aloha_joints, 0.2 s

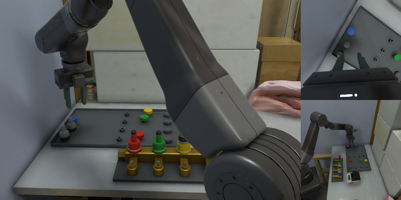R joints -26 49 66 -2 56 12, 664 216 877, 17 5 -99, 27 -96 0, 41. Torso joints 390. Base. Camera -186 249 1228, 87 -30 -39, -33 -94 -1
[-0.457, 0.850, 1.150, -0.040, 0.970, 0.204, 0.37, 0.390, 0.000, 0.000, 0.000]

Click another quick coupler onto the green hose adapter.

[-0.462, 0.921, 1.079, -0.009, 0.950, 0.062, 0.37, 0.390, 0.000, 0.000, 0.000]
